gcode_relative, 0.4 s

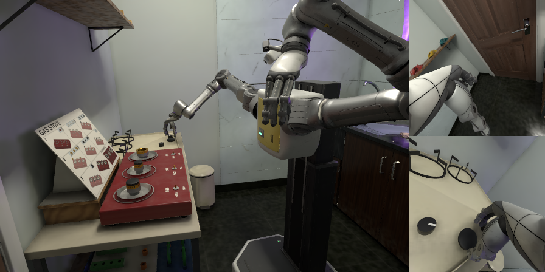R 510 -690 56, 0 0 -100, 56 -83 0, 64, tips 12 11 134, 26 91 136, 7 91 135, -11 44 71. L 343 479 407, 0 0 -100, -71 -70 0, 104, tips 9 10 133, 25 -112 135, 6 -113 135, -11 -113 131. Base. Camera 643 1016 535, -21 -94 -28, -97 23 -4

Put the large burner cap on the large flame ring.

T1 G91 G1 X0.5 Y2.2 Z-0.8
